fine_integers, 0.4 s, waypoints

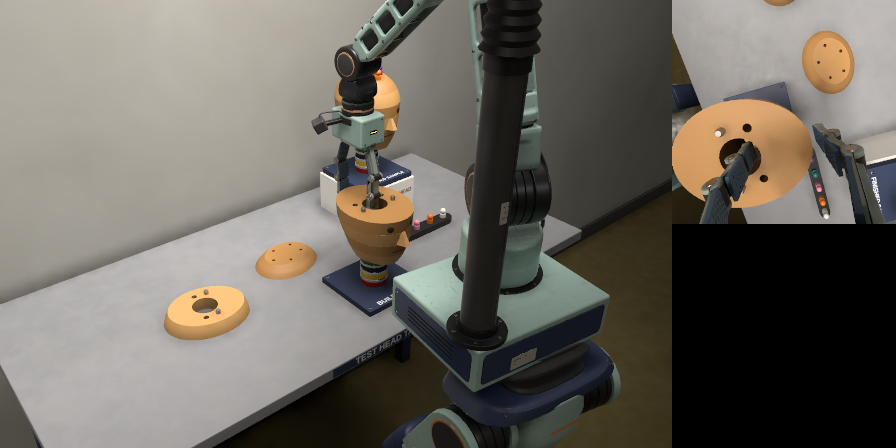R 399 53 200, 0 0 -100, 99 15 0, 82. Base. Camera -661 691 851, 76 -42 -50, -49 -87 -1
39881,5264,20045,-20490,-23810,-57,8223,0,0,0

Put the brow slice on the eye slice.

40111,8363,24154,-22379,-22054,6,8224,1,6,1
